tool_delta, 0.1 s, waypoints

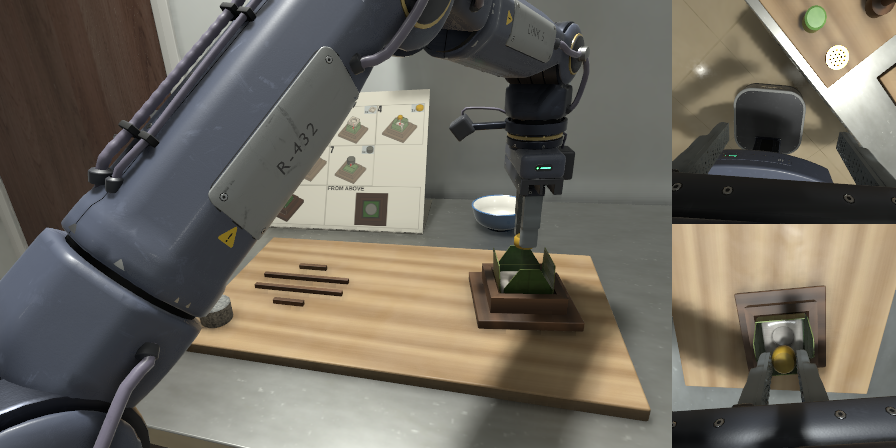R 230 274 555, 0 100 0, 16 0 99, 24. L -436 152 387, 0 100 0, 90 0 44, 110. Base. Camera 403, -3 40 92, 100 9 0

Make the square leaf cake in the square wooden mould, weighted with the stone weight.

R500499534500500501499 L500500500500500500500 B500500500
